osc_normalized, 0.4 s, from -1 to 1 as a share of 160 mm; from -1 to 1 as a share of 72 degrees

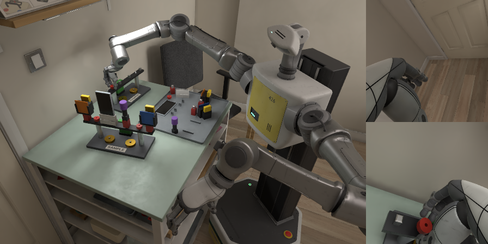R 665 -628 139, -1 0 -100, 38 -92 0, 31, tips 15 27 133, 27 73 135, 7 75 135, -11 43 64. L 603 339 233, 0 0 -100, -100 0 0, 104, tips 9 10 133, 25 -112 135, 6 -113 135, -11 -113 131. Base. Camera 785 713 872, -30 -74 -61, -93 38 0

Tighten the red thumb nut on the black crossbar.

[-0.002, 0.004, -0.004, -0.002, 0.000, 0.510, 0.56, 0.002, 0.026, 0.010, -0.008, -0.037, 0.006, 0.000, -0.031, 0.008, 0.000, 0.000, 0.034, 0.002, -0.003, 0.000, 0.000, 0.000, 0.000, -1.00, 0.000, 0.000, 0.000, 0.000, 0.000, 0.000, 0.000, 0.000, 0.000, 0.000, 0.000, 0.000, 0.000, 0.000, 0.000]
